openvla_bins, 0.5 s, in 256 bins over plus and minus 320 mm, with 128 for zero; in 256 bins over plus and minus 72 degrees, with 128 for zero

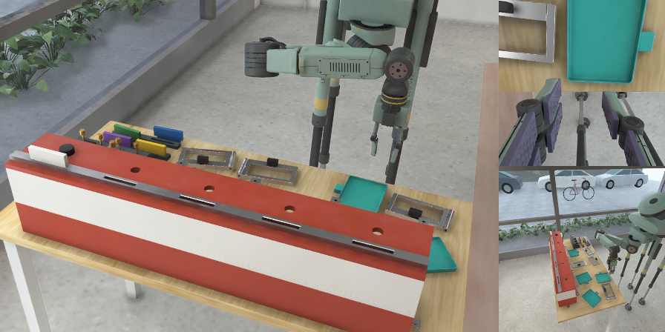R 357 -40 1476, -1 83 56, -93 -22 30, 40. Base. Camera 1679, 2 -83 -56

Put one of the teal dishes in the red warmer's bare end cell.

92 147 137 128 130 130 85 128 128 128
